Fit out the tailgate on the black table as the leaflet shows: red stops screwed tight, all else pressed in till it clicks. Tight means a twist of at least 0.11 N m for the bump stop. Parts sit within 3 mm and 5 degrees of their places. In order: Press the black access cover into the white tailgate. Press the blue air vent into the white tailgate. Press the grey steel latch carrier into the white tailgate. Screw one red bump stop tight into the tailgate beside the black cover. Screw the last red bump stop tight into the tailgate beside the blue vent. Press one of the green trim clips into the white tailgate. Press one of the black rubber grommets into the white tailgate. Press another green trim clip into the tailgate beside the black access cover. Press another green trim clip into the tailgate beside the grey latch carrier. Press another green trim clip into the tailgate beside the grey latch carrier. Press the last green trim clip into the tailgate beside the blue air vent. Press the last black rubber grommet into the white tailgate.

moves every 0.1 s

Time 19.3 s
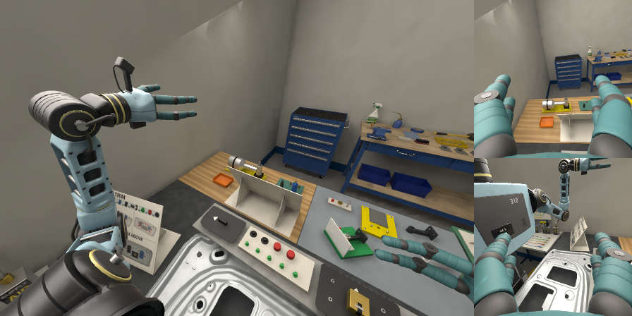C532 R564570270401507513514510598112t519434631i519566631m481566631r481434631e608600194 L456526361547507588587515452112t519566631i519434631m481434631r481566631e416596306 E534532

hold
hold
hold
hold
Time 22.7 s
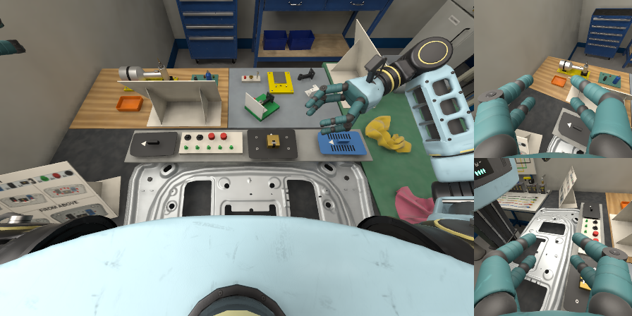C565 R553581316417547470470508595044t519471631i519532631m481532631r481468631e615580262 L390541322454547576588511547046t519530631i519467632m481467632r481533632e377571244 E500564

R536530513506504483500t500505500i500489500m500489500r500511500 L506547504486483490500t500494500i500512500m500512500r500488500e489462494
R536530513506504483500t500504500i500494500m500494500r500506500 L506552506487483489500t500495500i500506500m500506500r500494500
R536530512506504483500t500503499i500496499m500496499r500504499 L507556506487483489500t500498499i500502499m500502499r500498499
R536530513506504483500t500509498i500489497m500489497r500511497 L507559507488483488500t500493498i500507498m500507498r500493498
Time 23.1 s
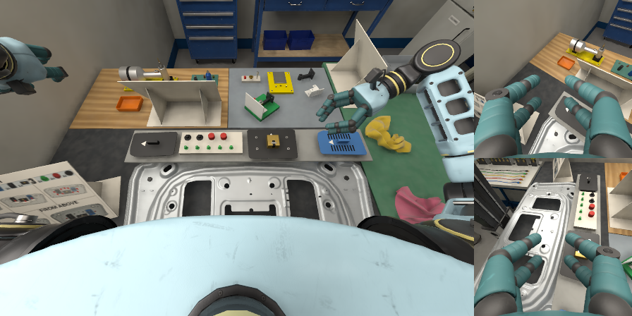C565 R566592321426563477475506597030t519478631i519524631m481524631r481476631e618576260 L392559325447562557578510562032t519523631i519475631m481475631r481525631e374559242 E500564

R535530513506504483500t500501500i500498500m500498500r500502500 L507560506489483488500t500499500i500501500m500501500r500499500
R535530512505504483500 L506561506489482487500t500497500i500507499m500507499r500493499
R535531512505504482500t500496501 L506561505490482486500t500502501i500500501m500500501r500500501
R536531512505504482500 L508561507491483485500
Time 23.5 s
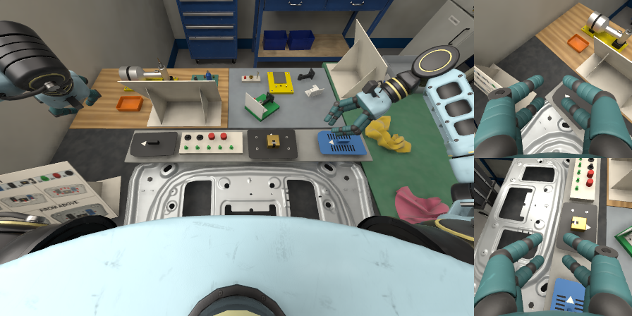C565 R578603326439578484481505598028t519478631i519522631m481522631r481478631e619574260 L393581327446576537564508576026t519521631i519479631m481479631r481521631e375532245 E500564

R536531513505504482500 L510561509492483484500
R534530514504504482500 L510561510492484483500
R534530514504505482500 L510560510493484483500i500499500m500499500r500501500
R534530513504505482500 L510558510494484483500
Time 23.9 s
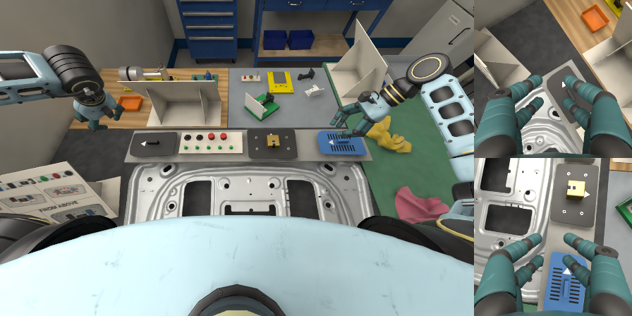C565 R590613331455589491487504599028t519477631i519522631m481522631r481478631e619573259 L396601329454587519549506587028t519522631i519478631m481478631r481522631e381524258 E500564

R534530512504504482500 L510556509495483483500
R534531512504504483500 L510553509496483483500
R534531513503504483500 L510550510497483483500
R534531513503504482500 L510547511498483482500
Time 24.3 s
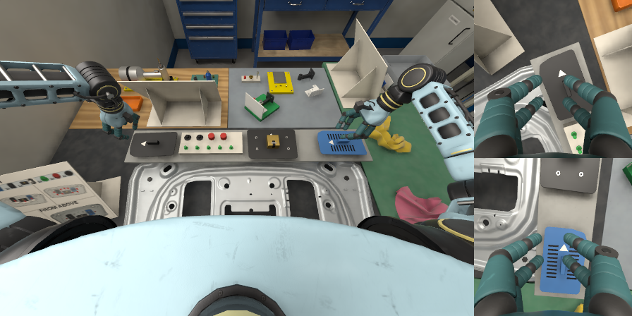C565 R601623335470595495491502600028t519477631i519522631m481522631r481478631e618574261 L399618332466594507533505594029t519522631i519477631m481477631r481523631e385527270 E500564

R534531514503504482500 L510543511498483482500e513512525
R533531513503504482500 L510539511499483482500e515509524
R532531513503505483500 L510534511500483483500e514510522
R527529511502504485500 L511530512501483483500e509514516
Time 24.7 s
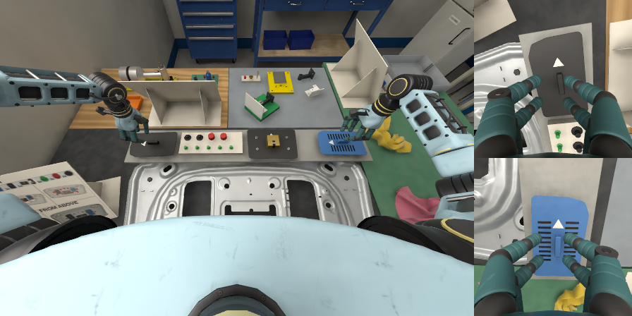C565 R614635340491600499497501600028t519477631i519522631m481522631r481478631e616576263 L403633336486599499511503599029t519522631i519477631m481477631r481523631e390531278 E500564

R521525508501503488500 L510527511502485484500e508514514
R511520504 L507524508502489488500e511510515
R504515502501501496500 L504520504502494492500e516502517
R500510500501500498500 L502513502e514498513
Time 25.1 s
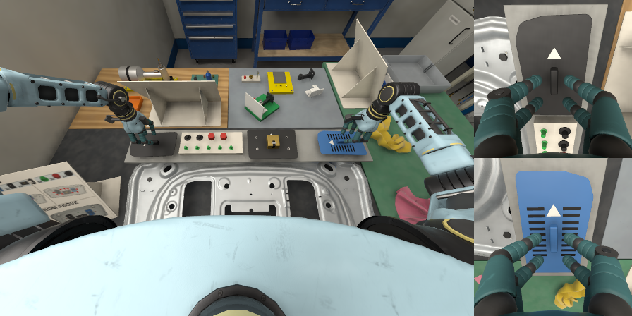C565 R619642342500600499499501600028t519477631i519522631m481522631r481478631e614578266 L406642338499600499499501600029t519522631i519477631m481477631r481523631e394534283 E500564

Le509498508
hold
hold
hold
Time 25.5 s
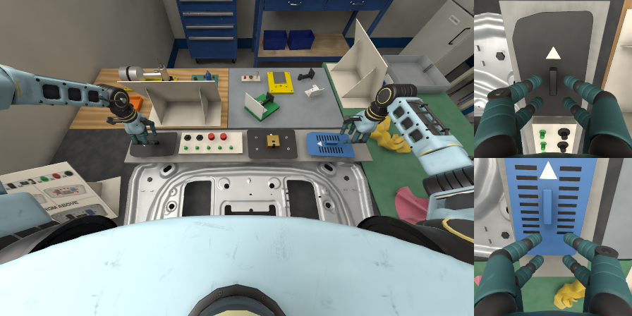C565 R619643342500600500499500600028t519477631i519522631m481522631r481478631e614578266 L406643339500600500499500600029t519522631i519477631m481477631r481523631e396533285 E500564

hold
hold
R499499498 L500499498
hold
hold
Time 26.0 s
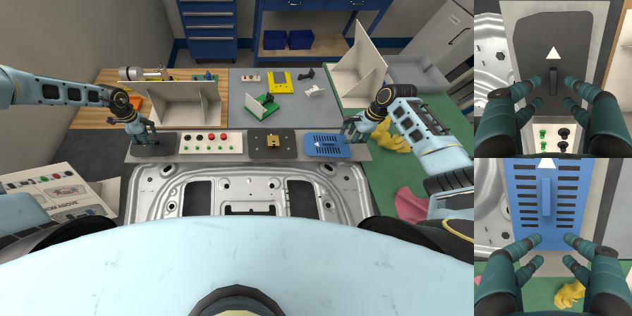C565 R619643342500600500499500600028t519477631i519522631m481522631r481478631e614578266 L406643339500600500499500600029t519522631i519477631m481477631r481523631e395533285 E500564

hold
hold
R489499497
R477500495500501500500
R464500492500502500500
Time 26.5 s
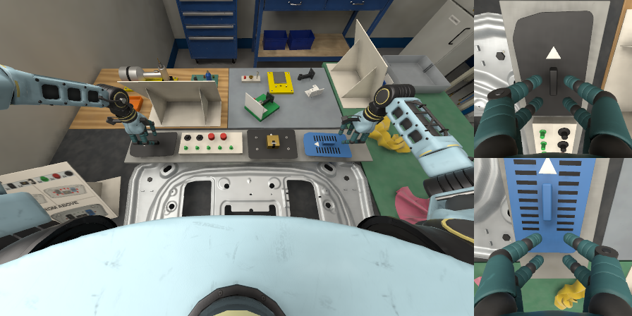C565 R616643341500600500499500600028t519477631i519522631m481522631r481478631e614579265 L406643339500600500499500600029t519522631i519477631m481477631r481523631e395533285 E500564

R459501491
R461500492
R468501493500501501500
R480500496
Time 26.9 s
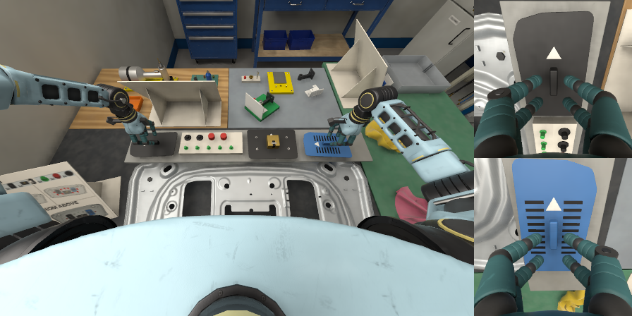C565 R603643339501600500501500600028t519477631i519522631m481522631r481478631e614580263 L406643339500600500499500600029t519522631i519477631m481477631r481523631e396533285 E500564

R490500497500501501500 L500499499
hold
hold
hold
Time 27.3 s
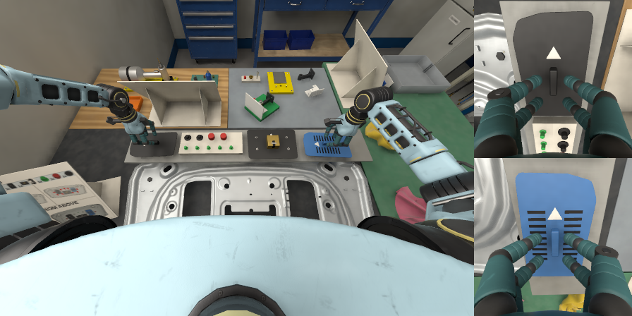C565 R601643339500600500502500600028t519477631i519522631m481522631r481478631e614581263 L406642339500600500499500600029t519522631i519477631m481477631r481523631e395533285 E500564

L500487496
L500475492
L501463480
L502460467
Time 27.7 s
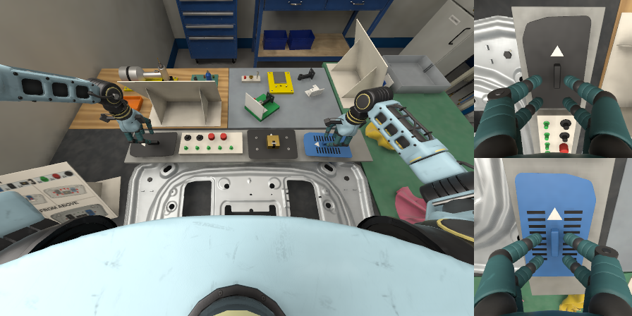C565 R601643339500600500502500600028t519477631i519522631m481522631r481478631e614581263 L406636336500600500499500600029t519522631i519477631m481477631r481523631e394528281 E500564

L504461454
L505464448
L505467447
L505470450
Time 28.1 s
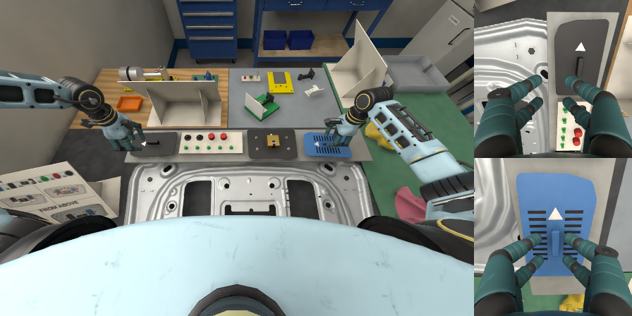C565 R601643339500600500502500600028t519477631i519522631m481522631r481478631e614581263 L408622319500600501499499600029t519522631i519477631m481477631r481523631e388517267 E500564

L504476457
L503481466
L502489479
L501494489
